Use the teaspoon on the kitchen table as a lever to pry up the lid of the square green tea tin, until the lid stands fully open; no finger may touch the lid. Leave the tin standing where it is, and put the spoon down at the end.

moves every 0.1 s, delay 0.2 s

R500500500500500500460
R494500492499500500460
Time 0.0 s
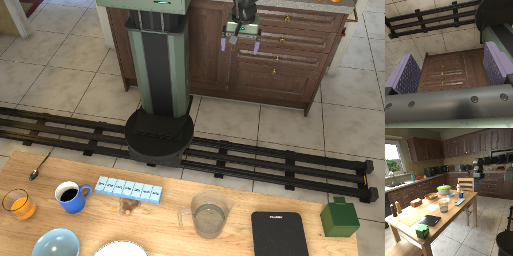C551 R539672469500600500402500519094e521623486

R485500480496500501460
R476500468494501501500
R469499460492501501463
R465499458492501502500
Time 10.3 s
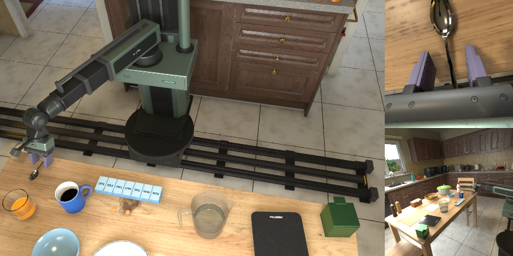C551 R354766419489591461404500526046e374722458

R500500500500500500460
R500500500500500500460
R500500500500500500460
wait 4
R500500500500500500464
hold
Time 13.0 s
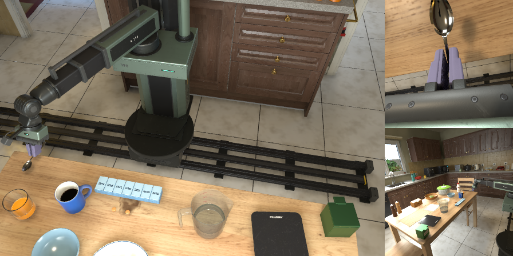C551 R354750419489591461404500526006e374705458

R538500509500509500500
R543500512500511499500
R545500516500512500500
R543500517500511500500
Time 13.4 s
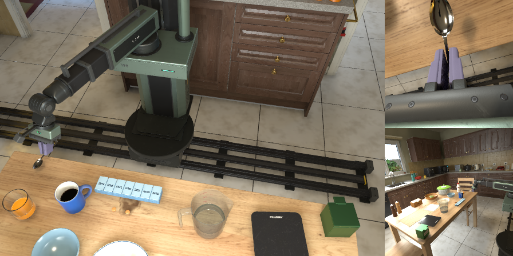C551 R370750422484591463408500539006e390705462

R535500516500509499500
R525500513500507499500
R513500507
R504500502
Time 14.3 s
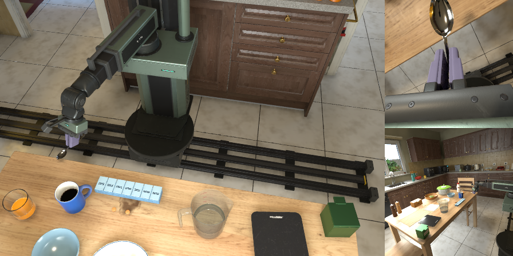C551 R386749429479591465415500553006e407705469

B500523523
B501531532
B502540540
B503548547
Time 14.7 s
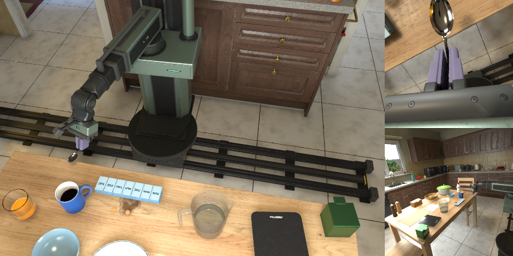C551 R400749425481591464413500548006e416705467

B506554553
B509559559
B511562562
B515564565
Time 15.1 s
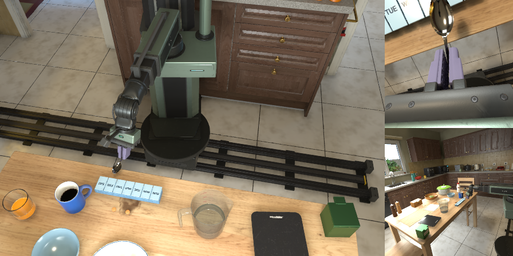C551 R443750414486591462406500535006e450705458

B519565566
B522564565
B524561564
B526556561
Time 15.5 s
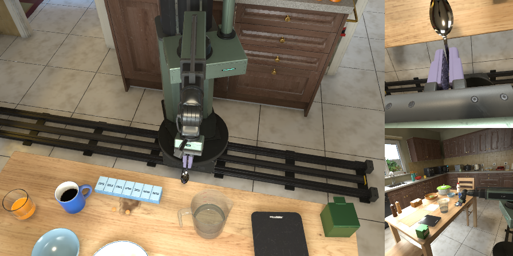C551 R503749405494591460401500516006e499705450

B527551557
B525544550
B524537544
B521529536
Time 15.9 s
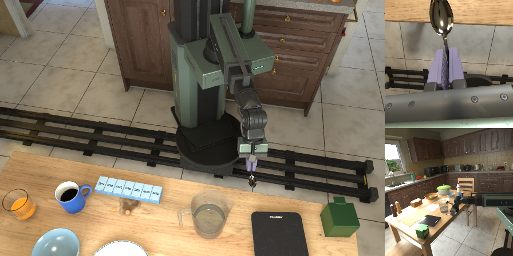C551 R556750402501591459400500497006e547705446

B516522528
B511514519
B506507510
hold
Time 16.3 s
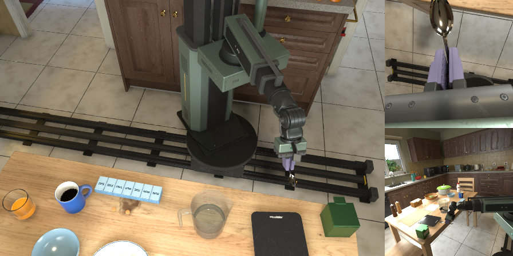C551 R586749402505591460401500487006e575705446

hold
hold
hold
R502500500
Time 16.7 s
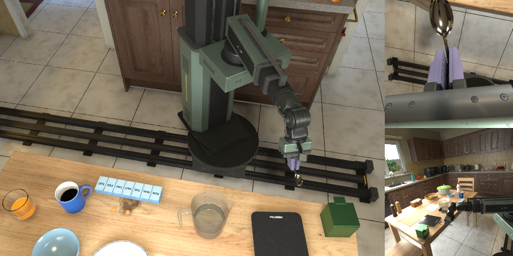C551 R588749402506591460401500486006e579705446

R513500500
R527500499
R538500498
R544500495500501500500
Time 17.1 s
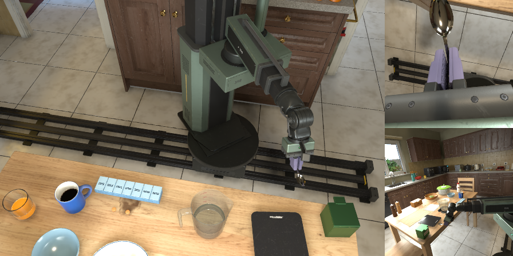C551 R594749402506591460401500486006e584705445

R544500491
R540500486501500500500
R527500480
R514500476500500499500
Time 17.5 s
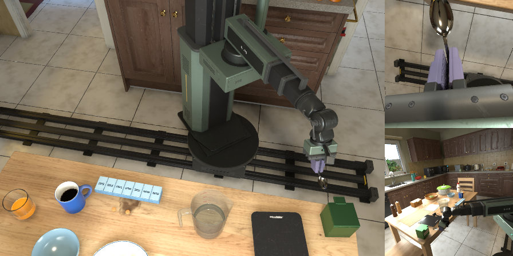C551 R611750399505592460401500487006e596705442

R506499478497501499500
R502496483494500499500
R500491489489500498500
R499486493484500498500
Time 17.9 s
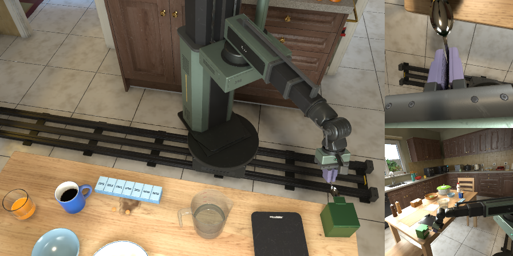C551 R617749389505591458401500488006e603705432

R500482492481500497500
R500480487481500497500
R500480481482500497500
R501480475483500498500
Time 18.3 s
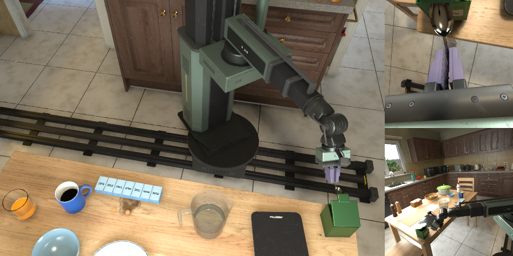C551 R617743385508578438401500488006e602705437

R501483471486500498500
R501487470490500498500
R500490470492500499500
R500493471494500500500
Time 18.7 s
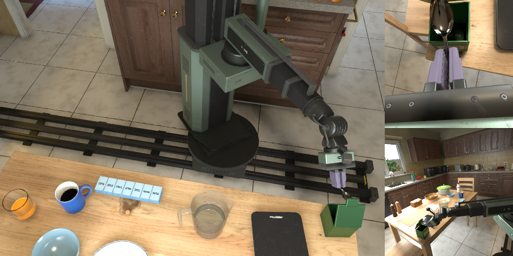C551 R617736374510563423401500488006e601705435

R500496473
R500499477
R500500484
R500500490
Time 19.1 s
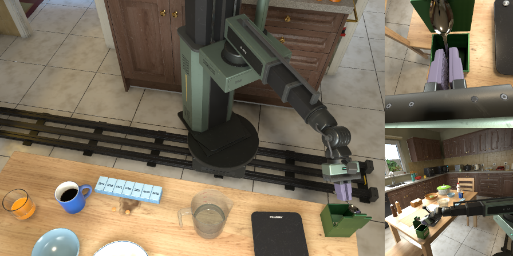C551 R617733361510558419401500488006e602705425

R500500495
hold
hold
R492503511503502500500
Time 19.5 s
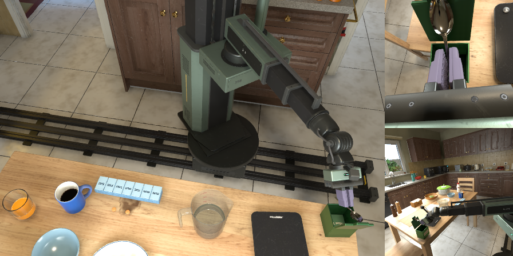C551 R616733358510558419401500488006e602705420

R482507520506504500500
R468510520508506500500
R457513515509508501500
R452513510510509501500
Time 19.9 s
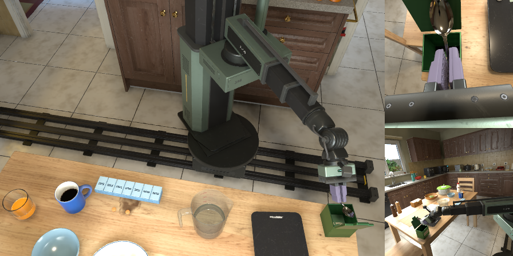C551 R611735363507562422400501492006e599705423

R450512506509509501500
R450511503509509500500
R449510502509509500500
R449510501510509500500
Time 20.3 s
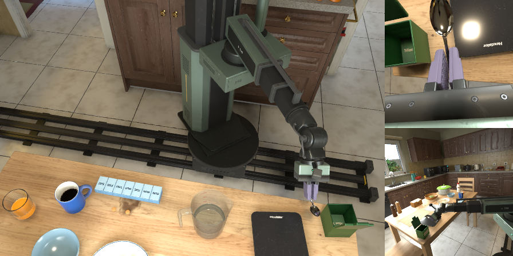C551 R587741368497573432400501506006e583705425

R449510500510509500500
R450510500510509499500
R450510501510510498500
R449509502510511498500
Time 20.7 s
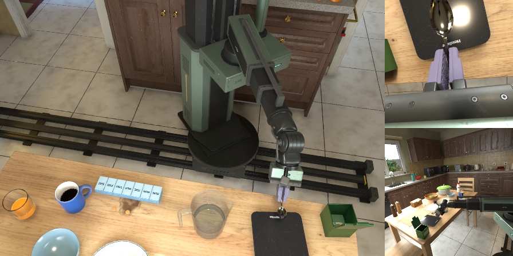C551 R565745369490583444402501519006e567705421

R452509503510511498500
R462508504509509498500
R473506505508507499500
R486503503
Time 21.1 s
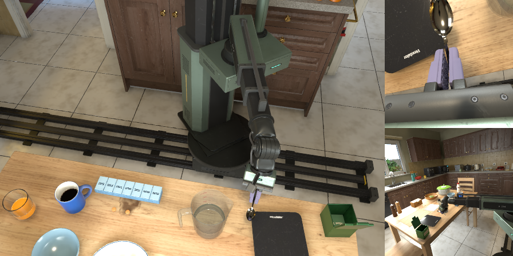C551 R547748371486589457405501532006e555705417

hold
hold
hold
hold
R500500500
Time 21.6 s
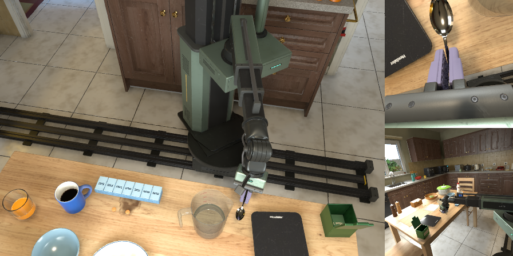C551 R542750372485592463407500537006e550705415

R500505500e499504500
R500513500e499513500
R500521500e499519499
R500526500e499522498
R500527500e499522498
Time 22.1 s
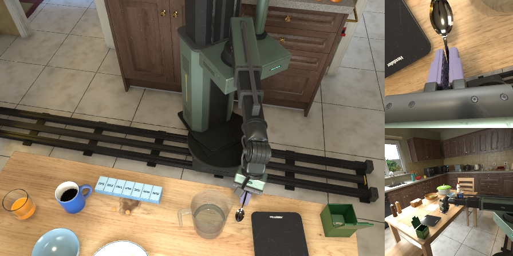C551 R542755372485592463407500536006e550710415

R500526500500501500500e499522499
R500521500e500522501
R500513500499500500500e500514502
hold
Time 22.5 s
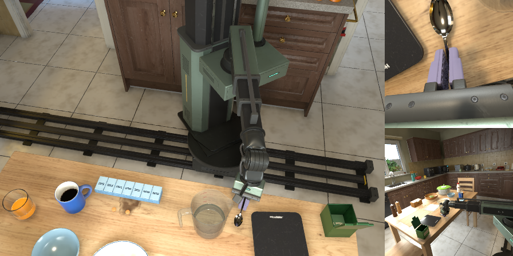C551 R542764372485592464407500537006e550718414

hold
hold
hold
R500500500500500500520
hold
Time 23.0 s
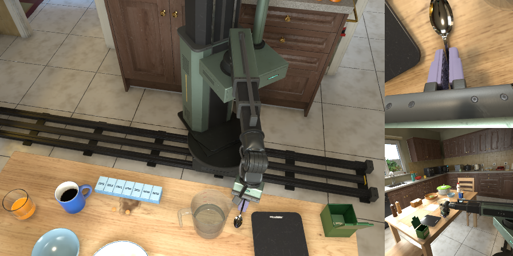C551 R542766372485592463407500537006e550721415

hold
hold
hold
hold
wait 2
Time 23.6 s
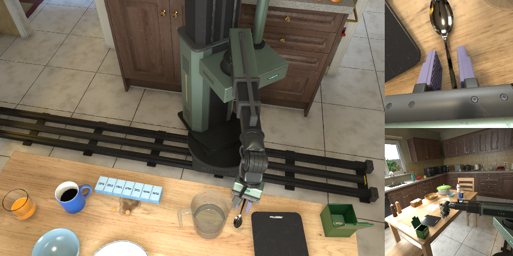C551 R542766372485592463407500537026e550721415

R500499500
R500495500e500495500
R500487500e500488500
R500480500e500481501
R500474500e501478502
R500472500e501478503
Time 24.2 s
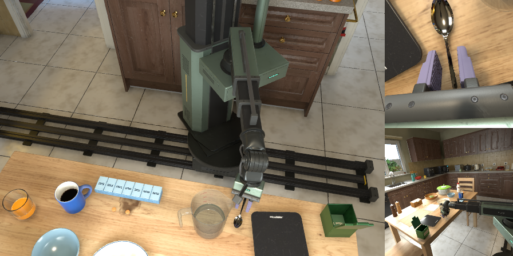C551 R542762372485592463407500537026e550716415

R500472500e501478503
R500473500e500479501
R500473500e500479501
R500476500e500478500
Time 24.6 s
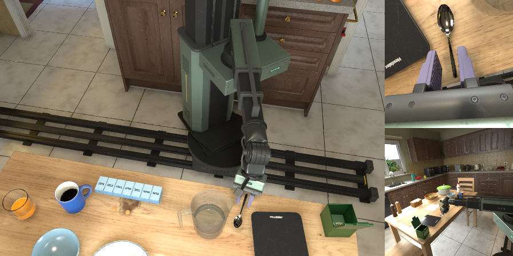C551 R542753372485591462407500537026e550708415

R500482500e499481498
hold
hold
hold
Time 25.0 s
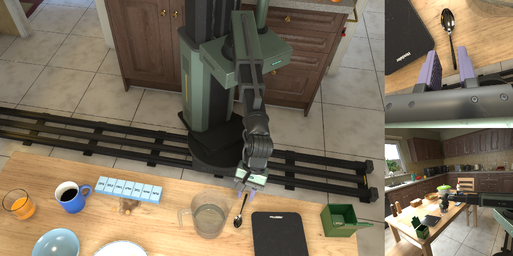C551 R542744372485592463407500537026e550699415

hold
hold
hold
hold
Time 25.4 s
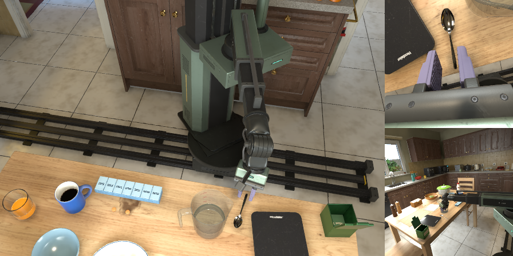C551 R542743372485592463407500537026e550699415

hold
hold
hold
hold
